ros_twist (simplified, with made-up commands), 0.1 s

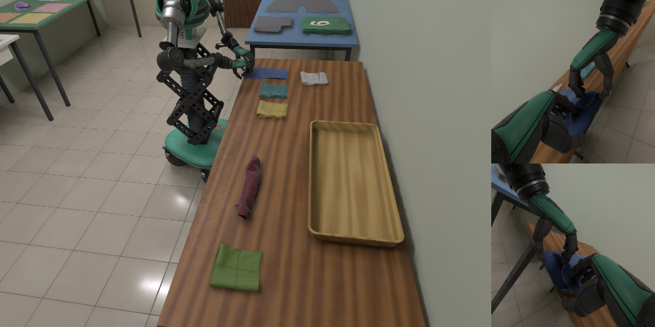R 318 -66 795, 31 25 -92, 71 58 40, 40, tips 15 19 124, 21 74 125, 4 74 125, -12 75 122, -28 77 109. L 319 17 794, 33 -25 -91, -72 55 -41, 41, tips 15 -18 125, 21 -74 126, 4 -75 125, -12 -75 122, -28 -77 110. Base. Camera 607 -1836 1680, -13 74 -66, 99 14 -3

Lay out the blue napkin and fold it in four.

right_twist: {linear: {x: 0.005, y: 0.001, z: -0.023}, angular: {x: 0.00, y: 0.00, z: 0.00}}
right_gripper: {position: 0.041}
right_thumb: {thumb_x: 0.000, thumb_y: 0.000, thumb_z: 0.000}
right_index: {index_x: 0.000, index_y: 0.000, index_z: 0.000}
right_middle: {middle_x: 0.000, middle_y: 0.000, middle_z: 0.000}
right_ring: {ring_x: 0.000, ring_y: 0.000, ring_z: 0.000}
right_little: {little_x: 0.000, little_y: 0.000, little_z: 0.000}
left_twist: {linear: {x: 0.010, y: 0.006, z: -0.030}, angular: {x: 0.00, y: 0.00, z: 0.00}}
left_gripper: {position: 0.041}
left_thumb: {thumb_x: 0.000, thumb_y: 0.000, thumb_z: 0.000}
left_index: {index_x: 0.000, index_y: 0.000, index_z: 0.000}
left_middle: {middle_x: 0.000, middle_y: 0.000, middle_z: 0.000}
left_ring: {ring_x: 0.000, ring_y: 0.000, ring_z: 0.000}
left_little: {little_x: 0.000, little_y: 0.000, little_z: 0.000}
cmd_vel: {linear: {x: 0.000, y: 0.000}, angular: {z: 0.00}}
